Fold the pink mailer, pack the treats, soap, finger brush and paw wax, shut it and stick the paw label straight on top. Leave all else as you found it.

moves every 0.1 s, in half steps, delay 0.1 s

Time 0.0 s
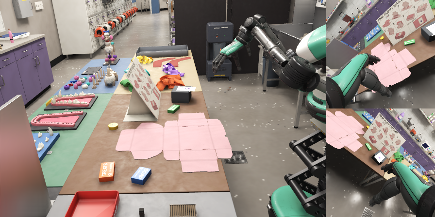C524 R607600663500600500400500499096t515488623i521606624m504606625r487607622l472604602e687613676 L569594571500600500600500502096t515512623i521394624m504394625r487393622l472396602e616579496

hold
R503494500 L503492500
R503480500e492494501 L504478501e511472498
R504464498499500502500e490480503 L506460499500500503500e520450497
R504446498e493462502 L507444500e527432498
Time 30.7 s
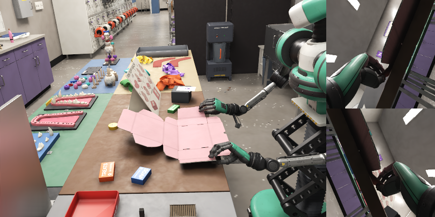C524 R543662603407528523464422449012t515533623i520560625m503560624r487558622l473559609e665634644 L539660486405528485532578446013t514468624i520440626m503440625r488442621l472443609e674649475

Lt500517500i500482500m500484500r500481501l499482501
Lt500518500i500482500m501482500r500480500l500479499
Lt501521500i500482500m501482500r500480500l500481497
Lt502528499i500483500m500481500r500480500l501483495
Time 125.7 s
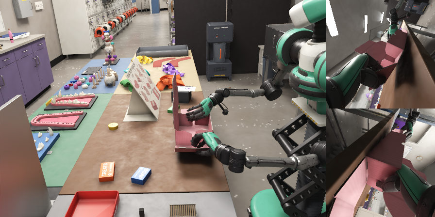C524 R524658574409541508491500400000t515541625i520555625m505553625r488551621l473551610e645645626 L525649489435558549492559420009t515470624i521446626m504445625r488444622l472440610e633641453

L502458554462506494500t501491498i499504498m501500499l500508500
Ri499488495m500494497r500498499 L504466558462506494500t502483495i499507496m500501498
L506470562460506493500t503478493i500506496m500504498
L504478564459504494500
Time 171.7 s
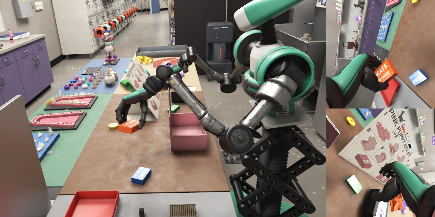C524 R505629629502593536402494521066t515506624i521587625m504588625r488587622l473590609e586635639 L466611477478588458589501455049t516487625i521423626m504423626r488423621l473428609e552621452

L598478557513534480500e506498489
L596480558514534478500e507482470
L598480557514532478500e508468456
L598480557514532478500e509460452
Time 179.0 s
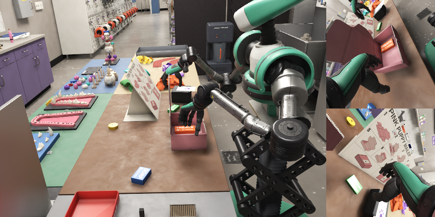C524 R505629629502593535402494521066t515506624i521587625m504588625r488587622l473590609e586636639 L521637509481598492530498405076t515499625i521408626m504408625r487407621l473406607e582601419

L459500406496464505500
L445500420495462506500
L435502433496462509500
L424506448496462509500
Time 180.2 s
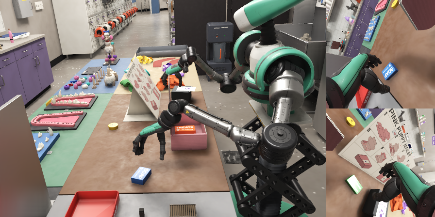C524 R505629629502593536402494521066t515506624i521587625m504588625r488587622l473590609e586636639 L476643472487596475588500453076t515499625i521408626m504408625r487407621l473406607e573611427

hold
hold
hold
hold
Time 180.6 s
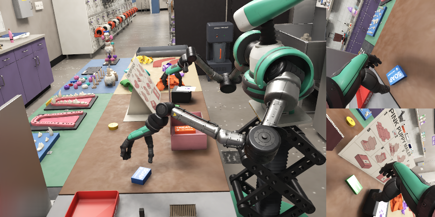C524 R505629629502593536402494521066t515506624i521587625m504588625r488587622l473590609e586636639 L467645470489596473592500462076t515499625i521408626m504408625r487407621l473406607e567614432

L502524501
L502548501
L504564501e512510501
L504562501
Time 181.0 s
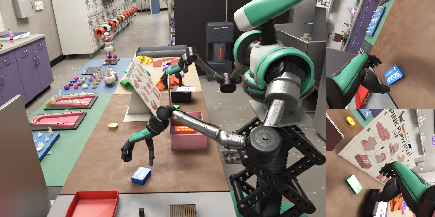C524 R505629629502593536402494521066t515506624i521587625m504588625r488587622l473590609e586636639 L468647471489596473592500461076t515499625i521408626m504408625r487407621l473406607e568615433

L502560501
L502558501
L500538500
hold
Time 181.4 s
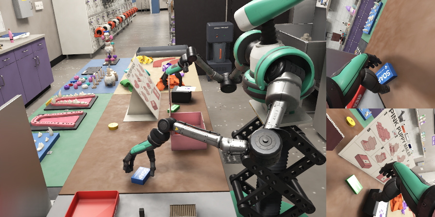C524 R505629629502593536402494521066t515506624i521587625m504588625r488587622l473590609e586635639 L468660471489596473592500461076t515499625i521408626m504408625r487407621l473406607e569618434

hold
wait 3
L500498500
hold
hold
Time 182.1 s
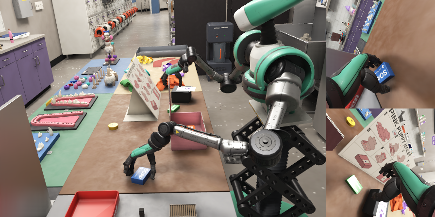C524 R505629629502593536402494521066t515506624i521587625m504588625r488587622l473590609e586635639 L468663471488596473592500461076t515499625i521408626m504408625r487407621l473406607e570619434

Lt500495500i500504500m500506500r500506500l500511502
Lt500490500i500510500m500511500r500512500l500517502
Lt500489500i500510500m500512500r500513500l500516501
Lt500489500i500510500m500512500r500512500l500505500
Lt500490500i500511500m500511500r500505500l500504500
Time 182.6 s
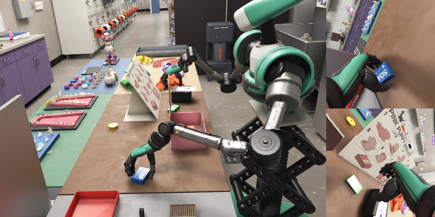C524 R505629629502593536402494521066t515506624i521587625m504588625r488587622l473590609e586635639 L468663471488596473592500461059t515491625i521416626m504417625r487418621l473421609e570619434

Lt500491500i500506500m500505500r500505500
Lt500503500i500506500m500499500r500504500
Lt500497499i500502499m500501499r500506500l500503500
Lt501490498i500505499m500504499r500501500
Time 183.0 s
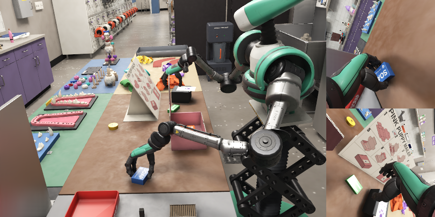C524 R505629629502593536402494521066t515506624i521587625m504588625r488587622l473590609e586635639 L468663471488596473592500461047t515486625i521423626m504423626r487424621l473425609e570619434

Lt501482497i500506498m500505499r500501500
hold
Lt500483498i500509499m500506500l500502500
Lm501506499
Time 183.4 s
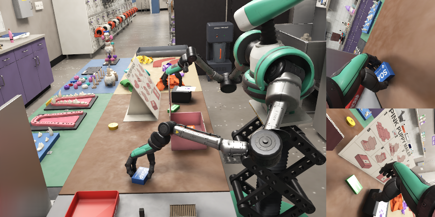C524 R505629629502593536402494521066t515506624i521587625m504588625r488587622l473590609e586635639 L468663471488596473592500461045t516485624i521424625m504424625r487425622l473427609e570619434

hold
hold
L509456502500504500500
L524416505500510500500
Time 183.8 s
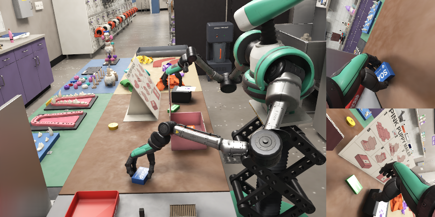C524 R505629629502593536402494521066t515506624i521587625m504588625r488587622l473590609e586635639 L468663471488596473592500461045t515485624i521425626m504425625r487425622l473429609e570619434

L550402513500520500500
L578424519500530500500
L596442525501536498500
L601450526501540498500
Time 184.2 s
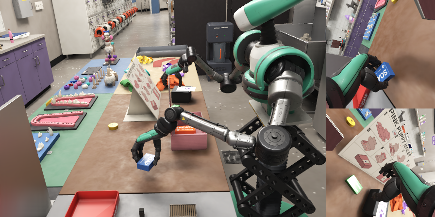C524 R505629629502593536402494521066t515506624i521587625m504588625r488587622l473590609e586635639 L475649473486596474588500453045t515485624i522425626m504425625r487425622l473429609e574611426

L597458531501540498500
L592464535501540498500
L587470538501540498500
L581474542501540498500
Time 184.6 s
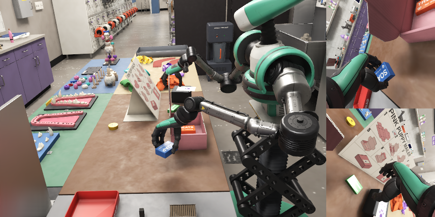C524 R505629628502593536402494521066t515506624i521587625m504588625r488587622l473590609e586635639 L496639480479595479570500428045t515485624i522425626m504425625r487425622l473429609e586596417

L575478547501542498500
L568482552501542498500
L560486560500540500500
L550492573500540500500
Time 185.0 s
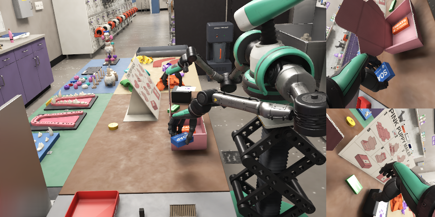C524 R505629629502593536402494521066t515506624i521587625m504588625r488587622l473590609e586635639 L511635489474596486547500412045t515485624i522425626m504425625r487425622l473429609e591581414

L535500589501540498500e456614522
L521504601501538498500e432642544
L505508609501536498500
L497512613500532500500
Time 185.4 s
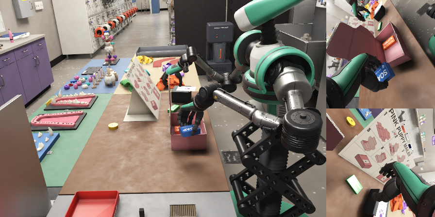C524 R505629628502593536402494521066t515506624i521587625m504588625r488587622l473590609e586635639 L519635506472596493522500402045t515485624i522425626m504425625r487425622l473429609e584599418

L492512617502530501500
L492512607502528501500
L495506569502518501500
L498502529
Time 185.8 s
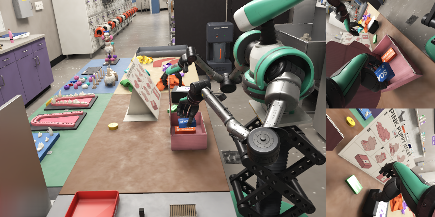C524 R505629629502593536402494521066t515506624i521587625m504588625r488587622l473590609e586635639 L517637526471596499503500400045t515485624i522425626m504425625r487425622l473429609e566618435

Lt499483497m500506498r501503499
hold
hold
hold
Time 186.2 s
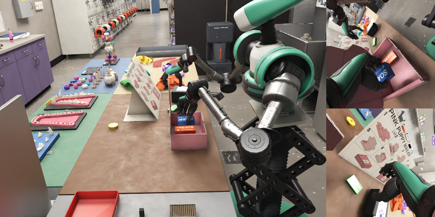C524 R505629629502593536402494521066t515506624i521587625m504588625r488587622l473590609e586635639 L517638532471596501498500400045t515485624i522425626m504425625r488425622l473429609e564619438

L501528498
L500558497500502500500
L501576496
L500574497
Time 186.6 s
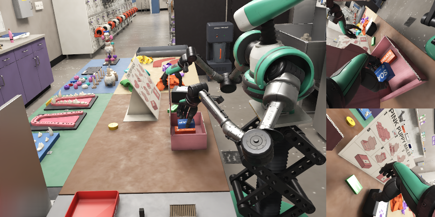C524 R505629629502593535402494521066t515506624i521587625m504588625r488587622l473590609e586635639 L517644532471596501497500400045t515485624i522425626m504425625r488425621l473429609e566620438

L501574498
L502570501
L502554501
L500534500
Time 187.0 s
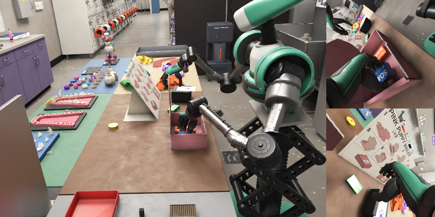C524 R505629629502593536402494521066t515506624i521587625m504588625r488587622l473590609e586635639 L517657531471596501497500400045t515485624i522425626m504425625r488425621l473429609e571624437

L500514500
hold
hold
L500500500t500492499i500504499m500503499r500501500
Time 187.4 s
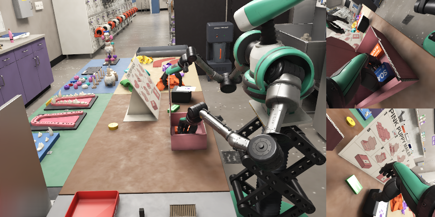C524 R505629629502593536402494521066t515506624i521587625m504588625r488587622l473590609e586635639 L517663531471596501497500400045t515485624i522425626m504425625r488425621l473429609e572625437

Lt501500500i500499500m500501500r500501500
Lt500501500m500499500r500499500l500499500
Lt500501500i500498500m500498500r500498500l500498500
Lt500501500i500498500m500497500r500497500l500497500
Lt500502500i500497500m500497500r500497500l500496500
Lt500506500i500493500m500494500r500493500l500490500
Ll500488500
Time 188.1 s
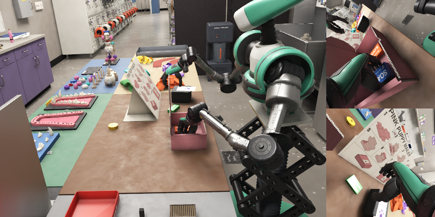C524 R505629629502593536402494521066t515506624i521587625m504588625r488587622l473590609e586635639 L517663532471596501497500400052t515488624i522421626m504421625r488422621l473425609e572625437

Lm500496500
hold
Li499500500
hold
L501500498
Lt500500499
Lt500499500
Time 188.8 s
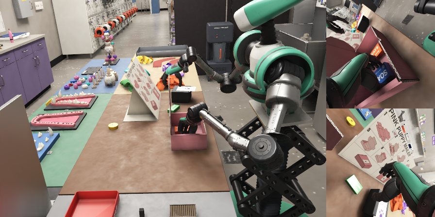C524 R505629629502593536402494521066t515506624i521587625m504588625r488587622l473590609e586635639 L517663532471596501497500400062t515493624i521416626m504417625r488416621l473414609e572625437

hold
Lt500499500
L500498500t500502500i500497500m500496500r500496500l500497500
L497492500t500508500i500492500m500491500r500491500l500492498
L494484501
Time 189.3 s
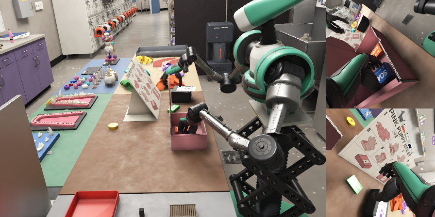C524 R505629629502593536402494521066t515506624i521587625m504588625r488587622l473590609e586635639 L517663531471596501497500400063t515492624i521415626m504415625r488414621l473411609e572625437

L494486495t500508500
L492492487
L494498475t500504500
L497498465t500502500
